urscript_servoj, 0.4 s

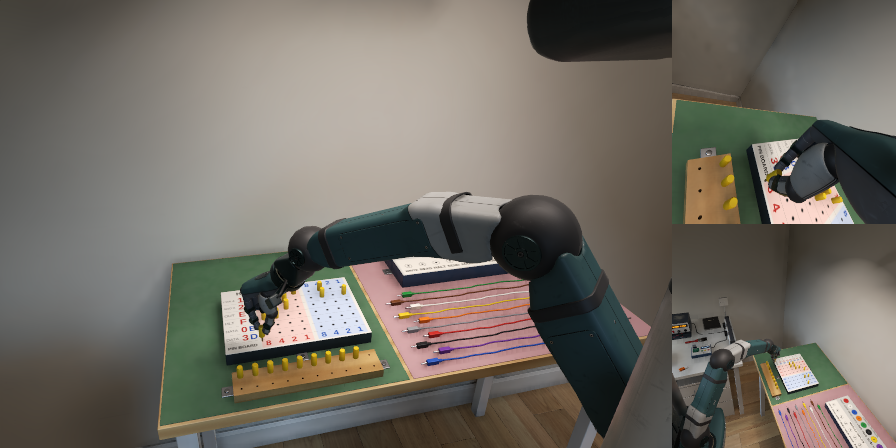R joints -51 30 88 25 0, 454 513 99, -1 0 -100, 63 78 0, 0, tips 14 35 124, 17 56 126, 7 44 65. Torso joints 488. Camera -274 411 692, 89 -5 -45, -4 -100 3
servoj([-0.8924, 0.5303, 1.5361, 0.4336, 0.0057])
rq_move(254)
set_thumb([0.014, 0.035, 0.124])
set_index([0.017, 0.056, 0.126])
set_middle([0.007, 0.044, 0.065])
set_torso([0.488])

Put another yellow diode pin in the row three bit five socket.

servoj([-0.7653, 0.6219, 1.3909, 0.4845, 0.0018])
set_thumb([0.017, 0.049, 0.120])
set_index([0.019, 0.043, 0.121])
set_middle([0.007, 0.045, 0.063])
